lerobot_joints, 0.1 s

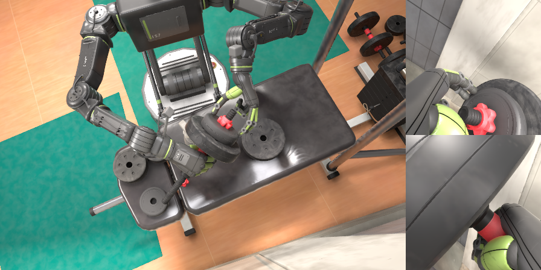R joints 94 21 -74 64 105 -45 12, 649 41 308, 0 59 -81, 81 47 34, 0, tips 11 59 113, 21 40 69, 5 38 68, -9 32 66, -18 30 64. L joints 103 40 -64 99 65 -78 123, 592 109 424, 44 -75 -49, -77 -59 21, 75, tips 15 -2 124, 24 -92 125, 6 -92 125, -10 -40 66, -21 -39 59. Torso joints 214. Base. Camera 901 38 1268, -33 -1 -95, 26 96 -10
{"right_j1.pos": 94.2, "right_j2.pos": 21.4, "right_j3.pos": -74.2, "right_j4.pos": 64.0, "right_j5.pos": 104.9, "right_j6.pos": -44.8, "right_j7.pos": 11.8, "right_grip.pos": 0, "right_thumb_x.pos": 11.0, "right_thumb_y.pos": 59.4, "right_thumb_z.pos": 112.8, "right_index_x.pos": 21.1, "right_index_y.pos": 39.7, "right_index_z.pos": 68.5, "right_middle_x.pos": 5.4, "right_middle_y.pos": 38.0, "right_middle_z.pos": 68.1, "right_ring_x.pos": -8.9, "right_ring_y.pos": 32.1, "right_ring_z.pos": 66.0, "right_little_x.pos": -18.5, "right_little_y.pos": 30.5, "right_little_z.pos": 64.3, "left_j1.pos": 102.9, "left_j2.pos": 39.5, "left_j3.pos": -64.5, "left_j4.pos": 99.0, "left_j5.pos": 64.8, "left_j6.pos": -78.3, "left_j7.pos": 123.3, "left_grip.pos": 78, "left_thumb_x.pos": 14.6, "left_thumb_y.pos": -1.7, "left_thumb_z.pos": 124.3, "left_index_x.pos": 23.7, "left_index_y.pos": -92.0, "left_index_z.pos": 125.2, "left_middle_x.pos": 6.0, "left_middle_y.pos": -91.7, "left_middle_z.pos": 125.3, "left_ring_x.pos": -10.2, "left_ring_y.pos": -39.9, "left_ring_z.pos": 65.9, "left_little_x.pos": -21.3, "left_little_y.pos": -39.3, "left_little_z.pos": 59.3, "t1.pos": 214.2, "forward.pos": 0.0, "left.pos": 0.0, "turn_left.pos": 0.0}

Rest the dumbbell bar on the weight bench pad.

{"right_j1.pos": 94.7, "right_j2.pos": 21.4, "right_j3.pos": -73.8, "right_j4.pos": 63.5, "right_j5.pos": 105.8, "right_j6.pos": -45.7, "right_j7.pos": 12.1, "right_grip.pos": 0, "right_thumb_x.pos": 11.6, "right_thumb_y.pos": 87.1, "right_thumb_z.pos": 91.8, "right_index_x.pos": 22.1, "right_index_y.pos": 40.4, "right_index_z.pos": 60.0, "right_middle_x.pos": 6.5, "right_middle_y.pos": 39.5, "right_middle_z.pos": 59.6, "right_ring_x.pos": -9.3, "right_ring_y.pos": 33.3, "right_ring_z.pos": 62.1, "right_little_x.pos": -15.1, "right_little_y.pos": 31.7, "right_little_z.pos": 57.5, "left_j1.pos": 102.9, "left_j2.pos": 39.6, "left_j3.pos": -64.5, "left_j4.pos": 99.2, "left_j5.pos": 64.8, "left_j6.pos": -78.3, "left_j7.pos": 123.3, "left_grip.pos": 71, "left_thumb_x.pos": 14.7, "left_thumb_y.pos": -6.7, "left_thumb_z.pos": 124.3, "left_index_x.pos": 23.7, "left_index_y.pos": -86.0, "left_index_z.pos": 125.2, "left_middle_x.pos": 6.0, "left_middle_y.pos": -86.7, "left_middle_z.pos": 125.3, "left_ring_x.pos": -10.3, "left_ring_y.pos": -40.3, "left_ring_z.pos": 65.8, "left_little_x.pos": -21.1, "left_little_y.pos": -39.4, "left_little_z.pos": 59.3, "t1.pos": 214.6, "forward.pos": -0.2, "left.pos": 0.1, "turn_left.pos": 0.0}
